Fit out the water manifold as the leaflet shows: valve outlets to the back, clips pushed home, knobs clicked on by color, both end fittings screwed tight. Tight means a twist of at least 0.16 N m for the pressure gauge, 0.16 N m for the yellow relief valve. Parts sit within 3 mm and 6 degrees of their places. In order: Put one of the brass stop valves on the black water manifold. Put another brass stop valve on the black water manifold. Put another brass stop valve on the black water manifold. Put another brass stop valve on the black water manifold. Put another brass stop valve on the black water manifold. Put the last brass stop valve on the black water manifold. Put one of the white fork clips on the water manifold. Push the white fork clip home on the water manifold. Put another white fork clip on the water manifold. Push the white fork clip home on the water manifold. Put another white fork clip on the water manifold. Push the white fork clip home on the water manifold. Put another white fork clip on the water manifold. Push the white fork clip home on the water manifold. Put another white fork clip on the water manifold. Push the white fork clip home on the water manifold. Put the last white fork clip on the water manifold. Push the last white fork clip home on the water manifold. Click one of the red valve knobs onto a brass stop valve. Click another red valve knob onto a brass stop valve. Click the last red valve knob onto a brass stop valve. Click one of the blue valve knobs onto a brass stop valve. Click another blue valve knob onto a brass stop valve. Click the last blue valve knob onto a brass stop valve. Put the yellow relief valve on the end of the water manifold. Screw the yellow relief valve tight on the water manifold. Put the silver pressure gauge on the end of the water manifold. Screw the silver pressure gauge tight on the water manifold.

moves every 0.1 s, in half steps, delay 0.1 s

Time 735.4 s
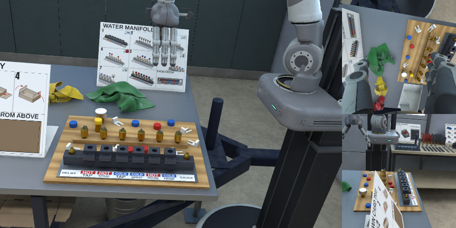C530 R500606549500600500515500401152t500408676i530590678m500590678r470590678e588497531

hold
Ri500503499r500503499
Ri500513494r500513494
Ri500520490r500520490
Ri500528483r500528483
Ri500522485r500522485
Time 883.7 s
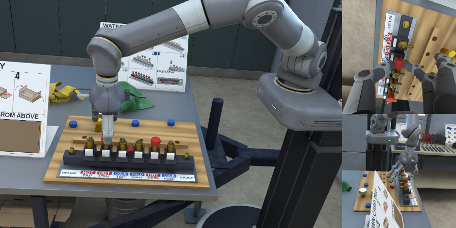C530 R464647465499600504478496598022t500476675i530599675m500521677r470600675e555540463

R500518500i500498501
R501520502i500496502
R501520502t500528487i500496502r500498501
hold
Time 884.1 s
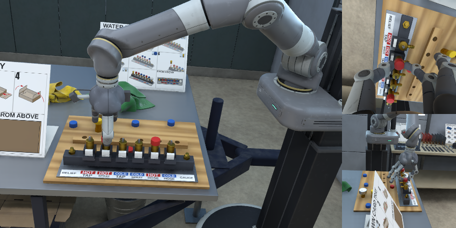C530 R464647465499600504478496598021t500478674i530597676m500522677r470600674e555540463

R500512503r500497501
R500504503t500522491m500466484
R501502502t500508497m500488496r500501500
R501500502t500499500i500501500m500500501r500502499
Rt500498500m500501500
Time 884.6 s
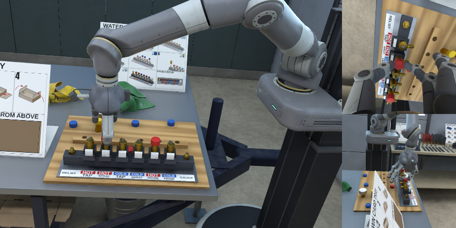C530 R464647465499600504478496598022t500477674i530595676m500522677r470598675e556540463

Rt500498500m500502500
Rr500501500
hold
Rt500497501i500528481m500497501r500525482
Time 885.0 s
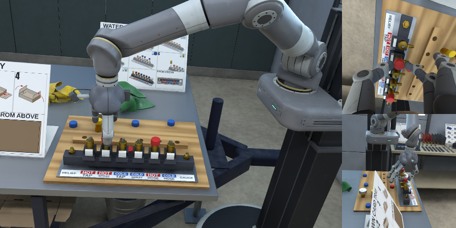C530 R464647465499600504478496598027t500474675i530596676m500525677r470599674e555540464

R498498501
Rm500496500
Rm500495500
Rm500494500r500503498
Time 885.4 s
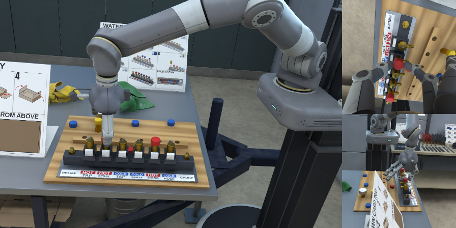C530 R464647465500600504479496598028t500472675i530622659m500523678r470622659e555540464

Rt500505499m500491497r500501500
Rt500517494i500495505m500475488r500497503
Rt500528488i500493506m500462478r500493506
Rt500531486i500493506m500459476r500493506
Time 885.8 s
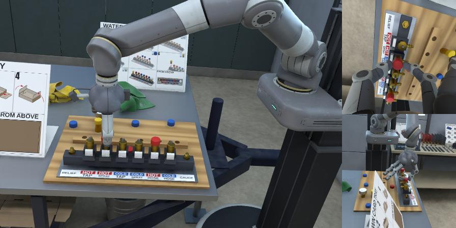C530 R464647465500600504479496598023t500472675i530623658m500518677r470625657e555540464

Ri500492506r500492506
R500504500i500492506r500492506
R500510500t500529488i500492506r500492506
R500512500i500492505r500492505
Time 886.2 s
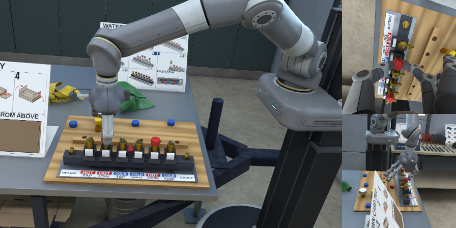C530 R464647465500600504479496598021t500474674i530614666m500518677r470615665e555540464

R502514499i500493504m500458476r500492505
R500518497502500499500i500495503r500492505
R500522497i500494503r500492505
R500524497i500494503r500492504
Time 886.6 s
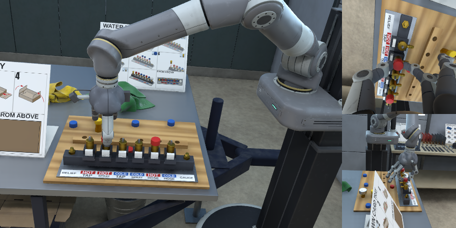C530 R464648465499600504478496598021t500475674i530605672m500518677r470606671e555540463

R502522499
R502514499i500495502r500496502
R500504497i500496502r500496502
R500498497
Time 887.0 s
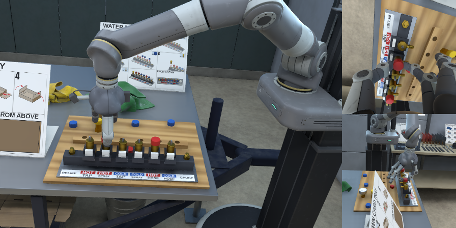C530 R464648466499600504478496598021t500475674i530599675m500519677r470598675e555540463

R500494497i500497501
hold
hold
hold
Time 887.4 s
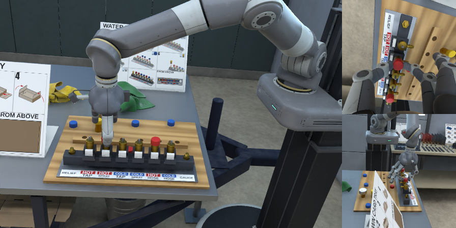C530 R464647465500600505478495598021t500474674i530594676m500518677r470595677e555540463

R502496499498500504500t500521492m500469485
R503496500496500508500t500506498m500490497
Rt500499500m500501500
R500496500t500498500m500501500
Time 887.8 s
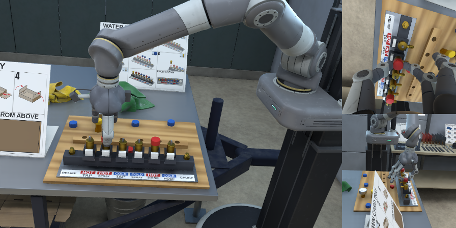C530 R464647465497600504479496598022t500474675i530594676m500519677r470595677e557538463

R500484500t500497500m500502500
R502468503500496500500t500500499m500498499
R511458514500480500500t500496500i500504498m500504499r500504498
R522460528499458498500t500497501i500515492m500507500r500516491
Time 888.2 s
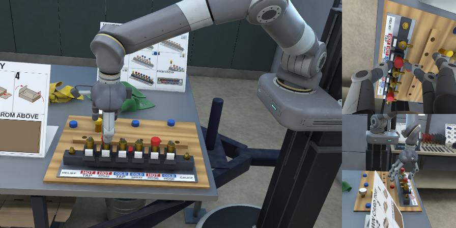C530 R464643465496600503477496597027t500472675i530594676m500522678r470595677e558536464

R535476544499432496500t500498501i500517491r500520488
R546500558501412494500t500499501i500520487m500505501r500519488
R551532561502404496500i500517488r500514490
R549558555500408497500r500511492
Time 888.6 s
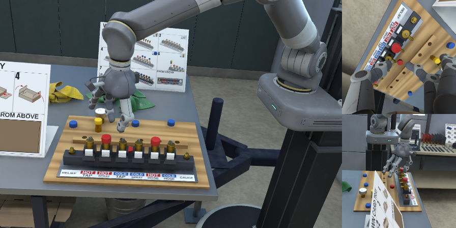C530 R471639474497600501434497575036t500469675i530611667m500528678r470613666e561524474

R537582540499432496500i500507494r500507494e477504529
R521594527500458497500i500503497
R512578511502480499500
R504548505r500501499
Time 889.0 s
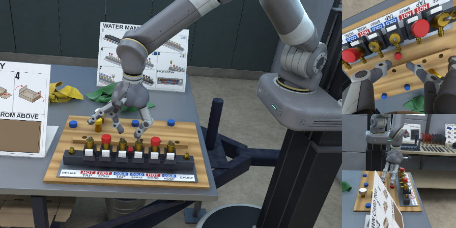C530 R479655483499600500405499531037t500469676i530623658m500529678r470623658e557524481

R501520502
R500506500i500501500
hold
hold
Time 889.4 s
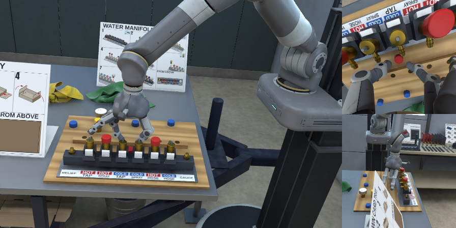C530 R480662484499600500404499529037t500469676i530625657m500529678r470624657e554527480

R500512500
R500528503
R500534503
R500532500t500504500m500496500
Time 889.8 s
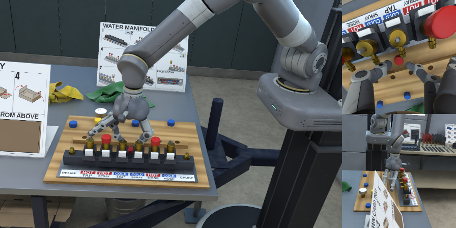C530 R480665484499600500404499529037t500469676i530625657m500529678r470624657e553528480

R500520500t500505500m500495500
R500510500m500495500
R500502500t500505500m500495500
Rt500505500m500495500
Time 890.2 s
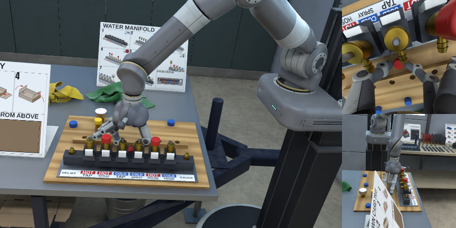C530 R480670484499600500404499529029t500473676i530625657m500525678r470624657e551531480

Rt500499500m500499500
Rt500504498i500499501m500492497r500498502
Rt500509497i500495504m500484494r500494505
Rt500514495i500491508m500480492r500493506
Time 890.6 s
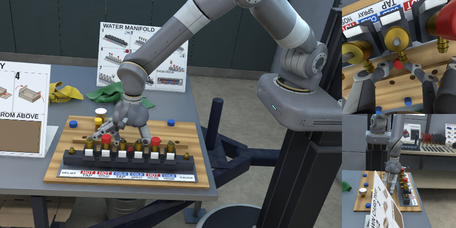C530 R480670484499600500404499529026t500474676i530625657m500523678r470624657e551531480

R500498500r500492506
R500484500i500492506m500481493r500492506
R500466500i500492506r500492506
R500434500i500492506r500492505
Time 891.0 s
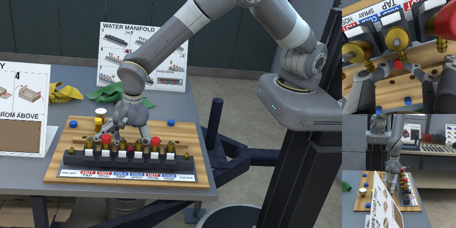C530 R480668484499600500404499529023t500475675i530616665m500521677r470615665e551530480

R496408498500504500500i500492505r500492505
R480394488500520500500i500496503r500492505
R460398473502538499500r500492505
R433422454502564499500i500498501r500492504
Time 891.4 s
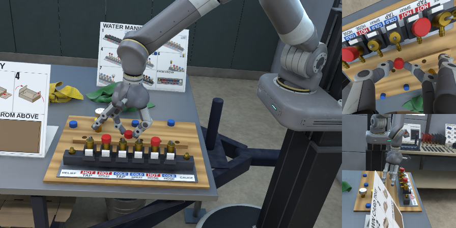C530 R478650483498600500406498535023t500475675i530606671m500521677r470605671e559522481

R413450442502582499500i500500499r500494503
R407480438499588498500
R413502442500582500500r500496502
R436520459500560500500
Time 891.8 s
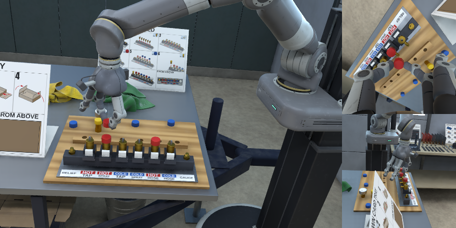C530 R461637472499600502440498580023t500475675i530602674m500521677r470598675e554532473

R462528474498538501500
R481518489
R495506497498504501500
hold
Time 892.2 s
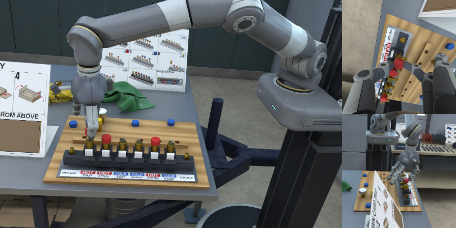C530 R451641465500600502468498595023t500475675i530602674m500521677r470595677e546546470

hold
hold
R499504498
R499508498
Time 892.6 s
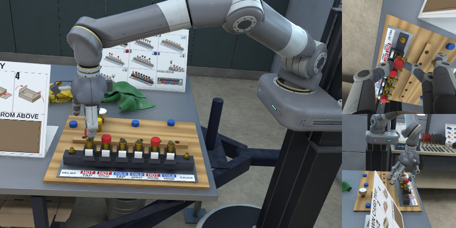C530 R451642465500600502469498595023t500475675i530602674m500521677r470595677e546546470

R499512498
R500512500
R500512500
R500510500
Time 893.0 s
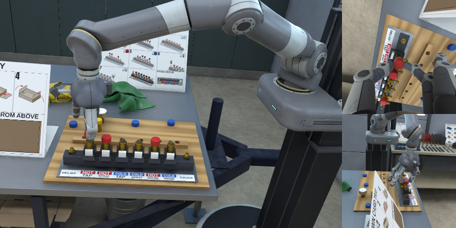C530 R451644465500600502468498595023t500475675i530602674m500521677r470595677e546547470

R500512500501502502500
R500510500
R500506500
hold
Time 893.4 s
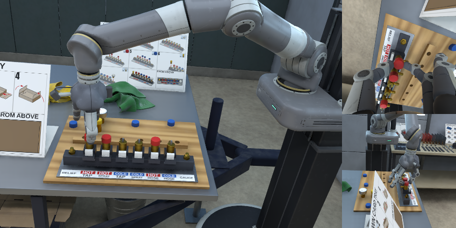C530 R451646465499600502469498595023t500475675i530602674m500521677r470595677e546548469

hold
R500506500t500517494i500507496m500477491r500501499e501506494
R500510500t500526489i500508495m500464482r500503498e501506494
R500512500t500530486i500507496m500458477r500502499e498506497
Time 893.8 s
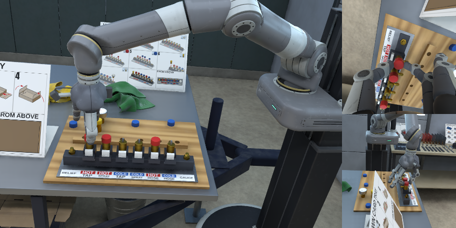C530 R451647465499600502469498595022t500475675i530602674m500521677r470595677e546548469

R498516501r500501500e498508497
R498518501t500528487i500501499m500457477r500499501
R500520503r500498501
Rt500527488i500498501
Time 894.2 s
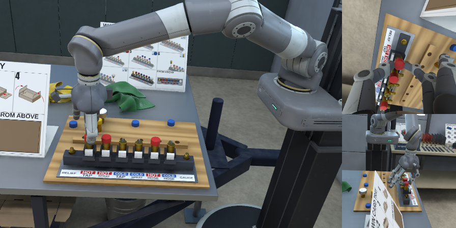C530 R451647465499600502469498595021t500477674i530608670m500521677r470597676e546549468

R498520501i500496502m500457476
R498512501
R500504503t500521492m500466484
R500502503t500507498i500502499m500487496
R498500501t500499500m500501500
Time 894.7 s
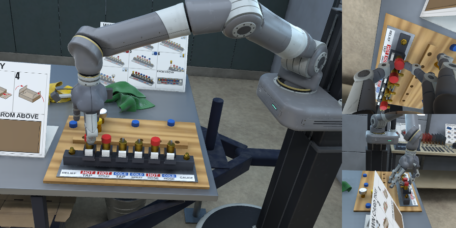C530 R451647465499600502469498595021t500477674i530604672m500521677r470595676e546548468

Rt500498500i500503499m500502500
Rt500498500m500502500
R500502503
hold
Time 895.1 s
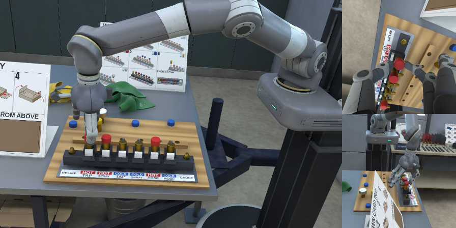C530 R451647465499600502469498595027t500474675i530608671m500524678r470595676e546548468

Rt500499499
hold
Rt500497501i500518486m500496500r500530480
R500498500t500496502
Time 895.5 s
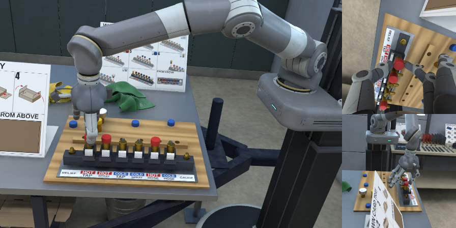C530 R451647465499600502469498595028t500473674i530607671m500524678r470595676e546548468

hold
Rm500496501
Rm500496500
Rm500495500
